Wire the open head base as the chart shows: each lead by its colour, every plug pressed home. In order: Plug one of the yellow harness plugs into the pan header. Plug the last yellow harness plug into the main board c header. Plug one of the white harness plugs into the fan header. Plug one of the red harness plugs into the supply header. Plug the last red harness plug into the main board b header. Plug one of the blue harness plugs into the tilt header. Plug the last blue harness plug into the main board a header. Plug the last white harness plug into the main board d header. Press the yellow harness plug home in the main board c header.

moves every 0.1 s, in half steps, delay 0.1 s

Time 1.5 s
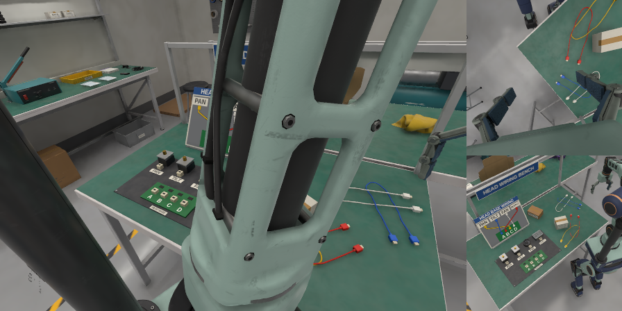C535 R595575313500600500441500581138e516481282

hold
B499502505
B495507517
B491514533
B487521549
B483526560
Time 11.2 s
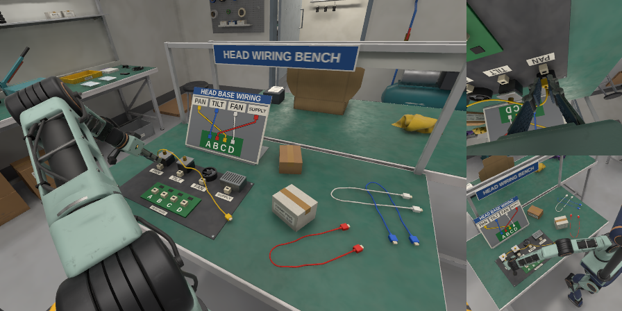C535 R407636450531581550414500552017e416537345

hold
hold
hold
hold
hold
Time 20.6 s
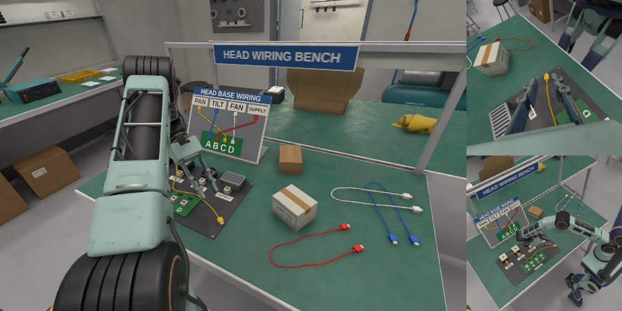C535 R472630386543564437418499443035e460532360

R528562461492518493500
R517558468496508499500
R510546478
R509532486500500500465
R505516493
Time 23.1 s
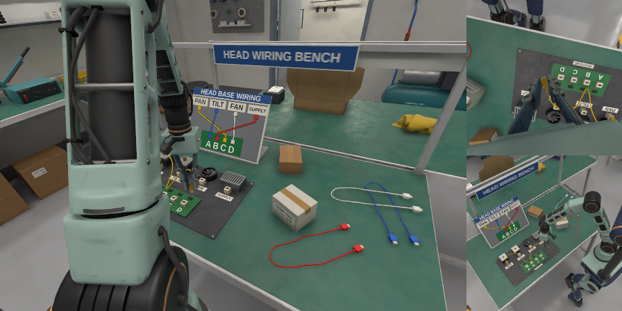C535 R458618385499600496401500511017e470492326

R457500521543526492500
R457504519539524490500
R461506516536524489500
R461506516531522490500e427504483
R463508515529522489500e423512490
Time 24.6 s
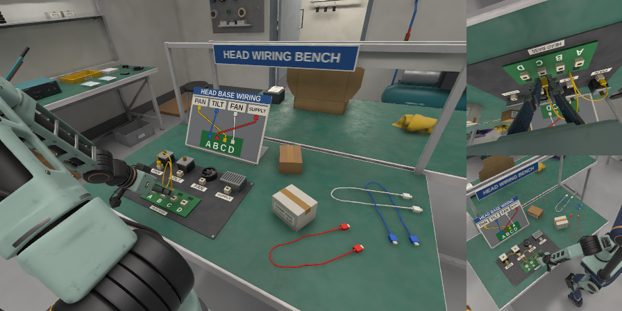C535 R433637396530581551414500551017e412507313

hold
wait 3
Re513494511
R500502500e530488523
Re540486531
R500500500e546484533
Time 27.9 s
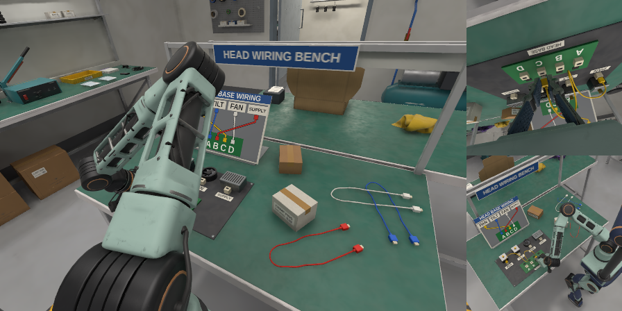C535 R433637396532576556414499551017e480531359

R499502496516502491500
R501504498513500492500
R501506498513500494500
R499506497508500496500
R498504499
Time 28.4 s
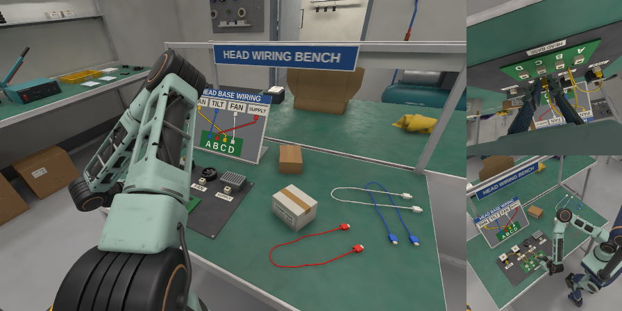C535 R433638395538564566414497551017e470534362

R500502500
hold
hold
R502502501
R504508501
R504512501499500502500
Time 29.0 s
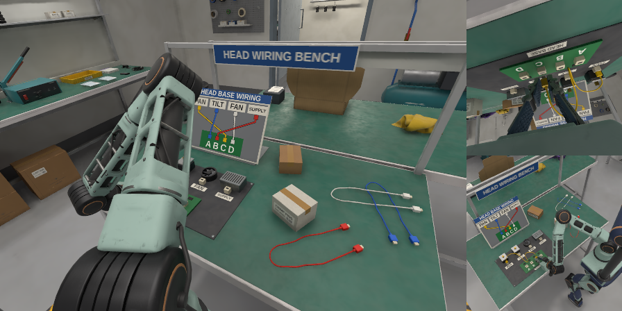C535 R433639395538563567414497551017e469535362

R501512498
R501512498
R499508502
R501504504
R500506500
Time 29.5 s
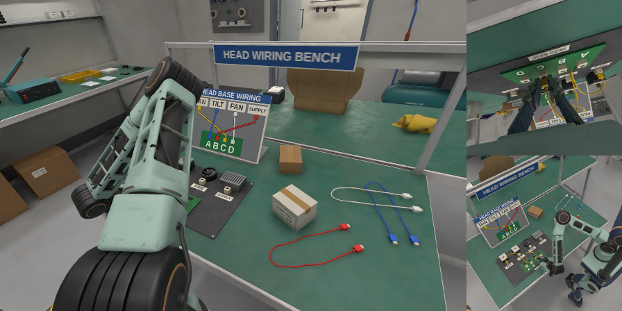C535 R433641395538564567414497551017e469537363

R500508500
R500514500
R500520500
R502526501
R502528501
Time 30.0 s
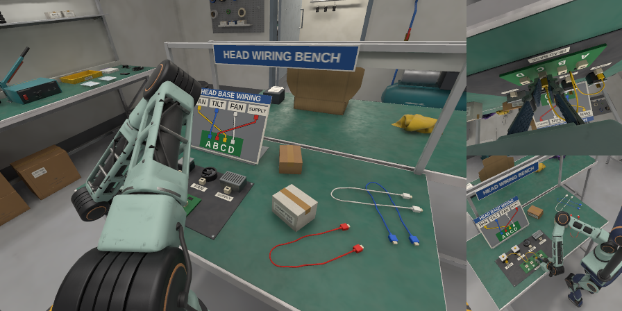C535 R433643395538563568414497551017e468538363

hold
R502522501493498502500
R502516501
R503508499
R503504499
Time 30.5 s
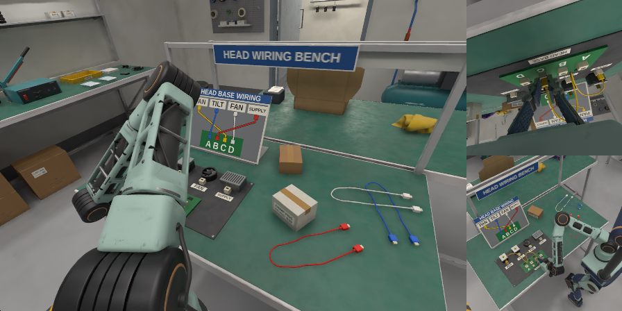C535 R433643395538563568414497551017e468538363

R501500498
hold
R501500498
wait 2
R501500498500500500513
hold
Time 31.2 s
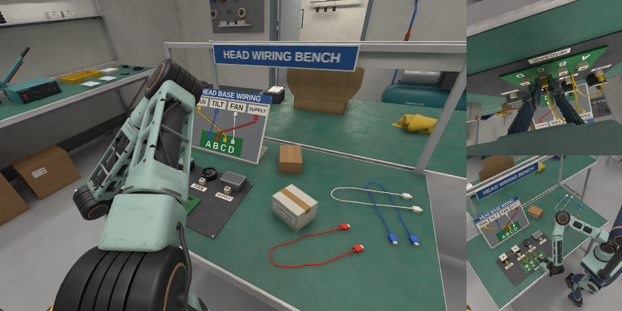C535 R433643396537564567414497550017e469538363

hold
hold
hold
hold
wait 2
R491482484e503492499
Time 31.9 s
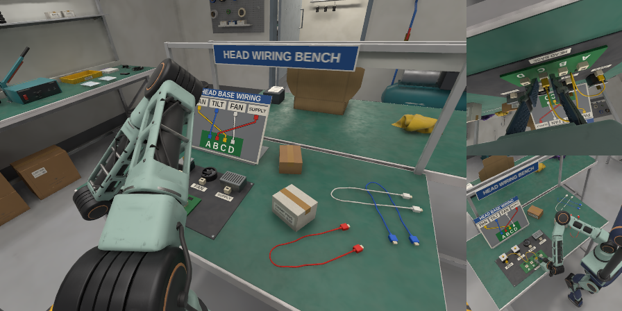C535 R433643395537564567414497550030e469537363

R480462466
R470442445
R468430434496502501500
R491416442485502507500e542430466
R521410457473500516500
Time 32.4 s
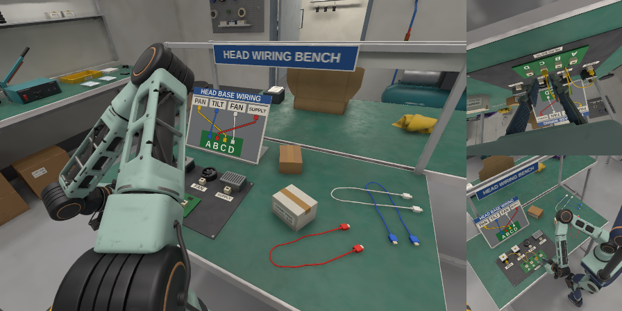C535 R427629383536566565414497551030e466530360

R554426479465498522500e642400414
R569448496462498523500e641404388
R578468506461496522500e626422374
R590484508459494522500e612446378
R602494510460492524500e615490400
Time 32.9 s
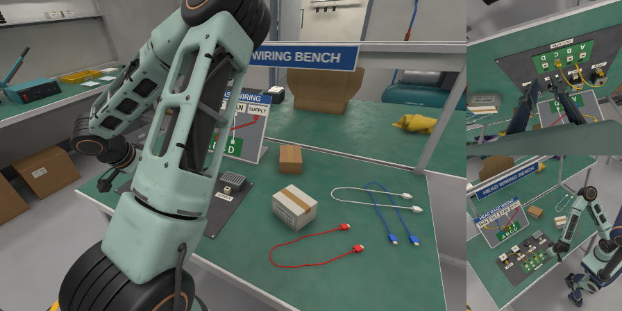C535 R444613379519590539413497549030e500506335

R610500513460488524500e629544435
R619506512457486521500e627580457
R621510510457482519500e601590476
R622510508459480515500e573586491
R622510508460478512500e547576510
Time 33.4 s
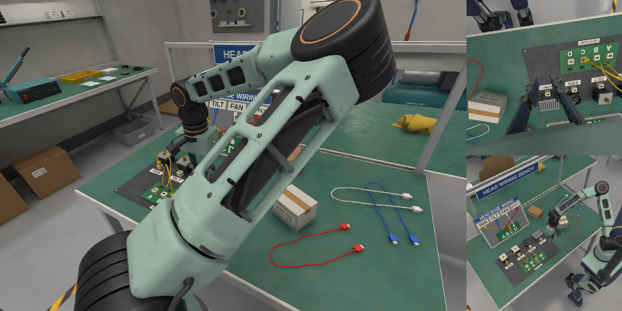C535 R478614381495600497407496537030e535522317

R625510507459474509500e527568526
R622510508462472506500e508558539
R625510507463470504500e496554549
R625512507464466500500e482544559
R625512507465464496500e460518567
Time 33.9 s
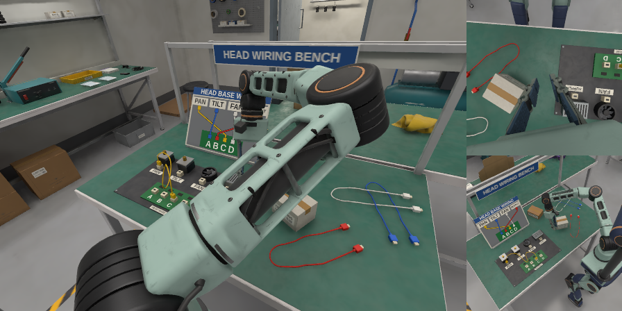C535 R509616383490593464401495516030e539536323

R622510508468462495500e441498573
R624506509473458493500e434496574
R628504510475454491500e431502569
R625504512477452488500e435514564
R624502514479450486500e449524550
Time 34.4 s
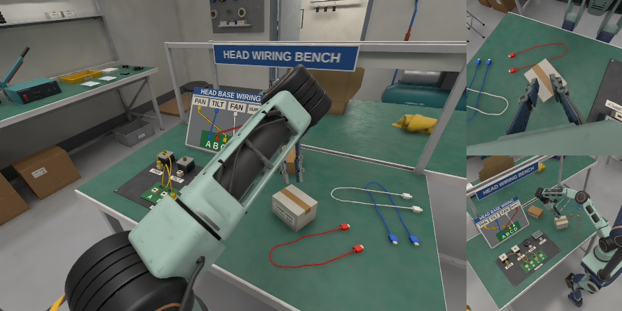C535 R546619385512578439403496476030e523542345

R626502514484446486500e472524533
R628502515486444487500
R624502515488444485500
R621504517490442486500
R617504515494442487503
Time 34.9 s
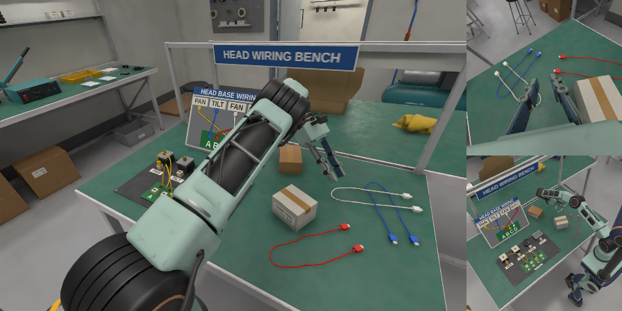C535 R580620388548568444426498433030e521546348

R611506515497442490500
R609510517499440491504e534462457
R604514517500440494500e539464448
R594520516500444494500
R580532513501452496500
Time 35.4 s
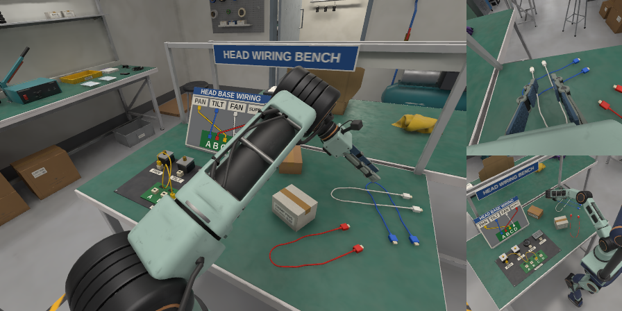C535 R608624391572563471464498407034e528540339

R562542511503466499500
R538538507503480499500
R515524505
R502512505
R501504504
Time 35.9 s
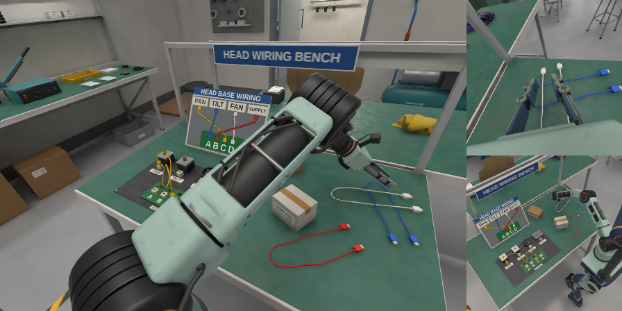C535 R620633391577563487484499401034e534542334

hold
hold
hold
R518510498
R537520496501500498500
R553532493
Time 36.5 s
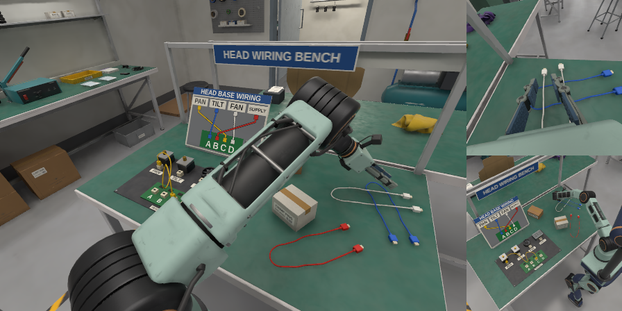C535 R624635391577562488484500401034e535546334

R561534494
R557538494501500498500
R548538496
R530532498
R518526498501498498500
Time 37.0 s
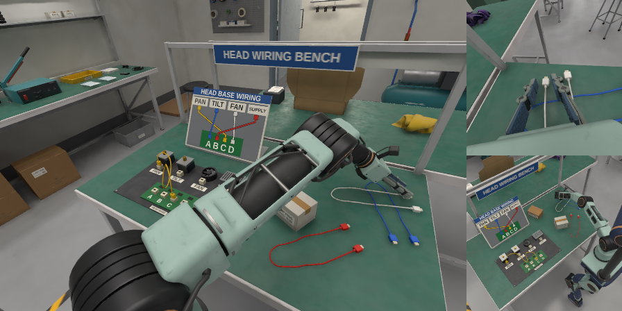C535 R637645390577562487484500401034e537562335

R506516500
hold
hold
R500500500500500500465
hold
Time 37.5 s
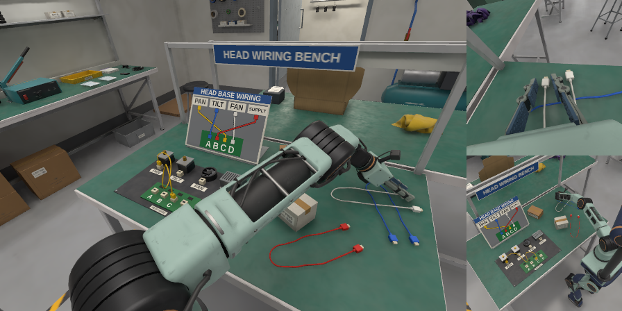C535 R638647390578561488484500401034e537564335

R500500500
Re504502495
hold
hold
hold
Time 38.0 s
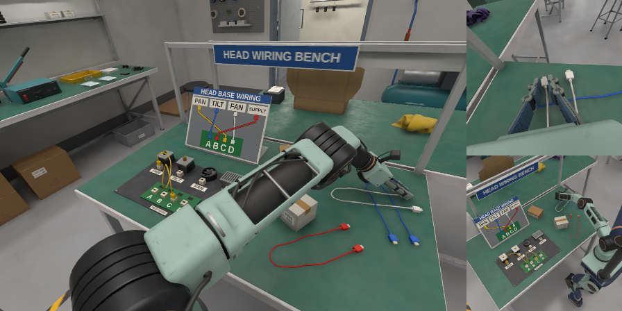C535 R638647390578562488484500401017e538564335

hold
R491474501
R480448504499504502500
R456424506502514511500
R433418509504524518500
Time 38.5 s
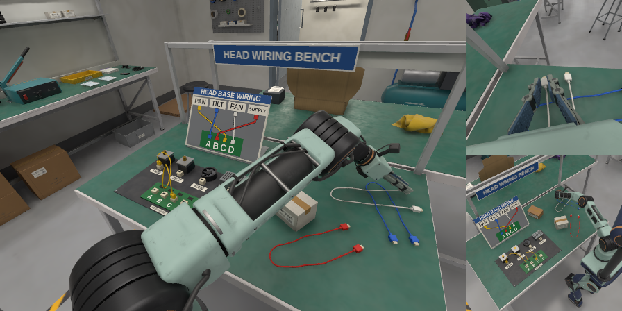C535 R633637391575564485480501402017e537555334

R422412511507530523500
R413412514508534526500e481468512
R409416513510536527500
R406416514512538527500
R399422516514538528500
